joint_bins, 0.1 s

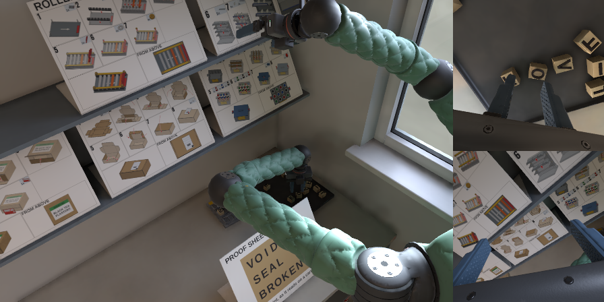R joints 115 -15 -52 80 56 -93 86, 590 439 945, 69 52 -51, 29 -84 -46, 110. L joints 82 39 -107 91 83 -69 48, 823 212 65, 0 0 -100, -9 -100 0, 36. Torso joints 870. Base. Camera -372 644 1442, 74 -8 -67, -15 -99 -5

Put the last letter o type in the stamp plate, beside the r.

128 128 128 128 128 128 128 255 128 126 127 128 126 128 132 83 128 128 128 128
